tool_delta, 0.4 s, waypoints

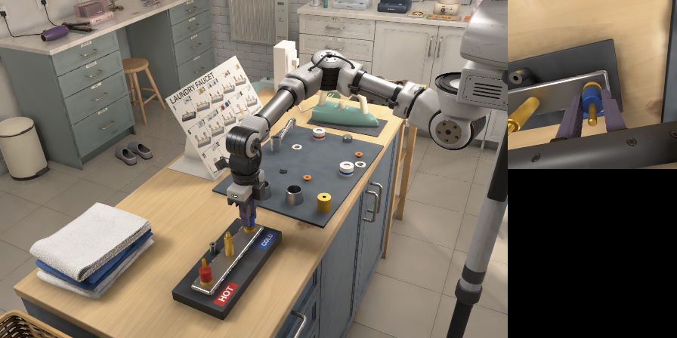R -51 750 943, 0 100 0, 47 0 88, 26. Base. Camera 838, -3 54 84, 100 5 0

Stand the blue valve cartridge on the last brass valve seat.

R500500506500500500474 B500500500
